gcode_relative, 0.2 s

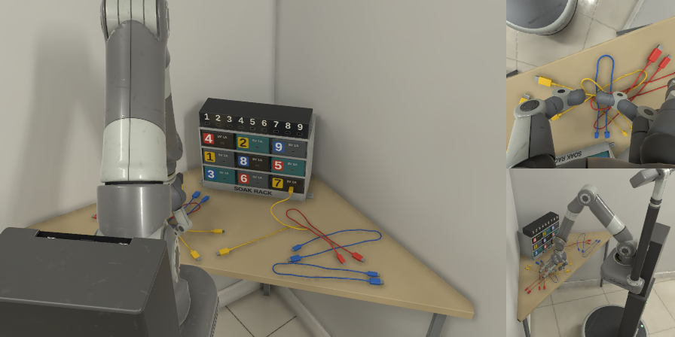R 509 113 62, 6 8 -99, 46 88 10, 15, tips 0 -20 158, 30 125 157, 0 18 160, -30 125 157. Base. Camera -419 -239 955, 80 10 -59, 12 -99 -1

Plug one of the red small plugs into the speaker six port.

G91 G1 X6.0 Y13.7 Z1.6 A-0.3 B0.2 C-17.8 S15.6
